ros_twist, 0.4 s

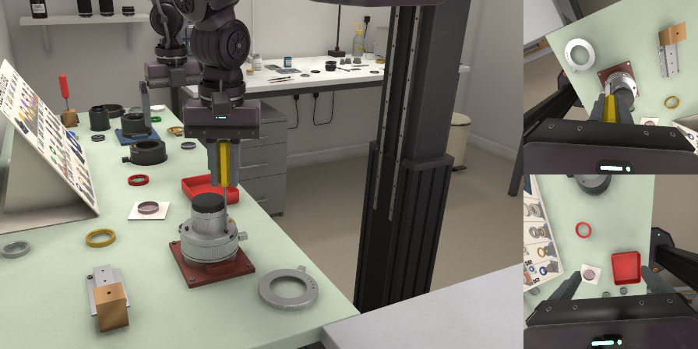R 380 -201 174, 0 0 -100, -100 0 0, 110. L 388 136 170, -1 0 -100, 90 -43 -1, 20. Base. Camera 611 774 471, -38 -84 -40, -91 41 1

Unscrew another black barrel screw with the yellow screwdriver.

right_twist: {linear: {x: 0.000, y: 0.000, z: 0.000}, angular: {x: 0.00, y: 0.00, z: 0.00}}
right_gripper: {position: 0.110}
left_twist: {linear: {x: -0.002, y: 0.000, z: 0.000}, angular: {x: 0.00, y: 0.00, z: 2.23}}
left_gripper: {position: 0.000}
cmd_vel: {linear: {x: 0.000, y: 0.000}, angular: {z: 0.000}}
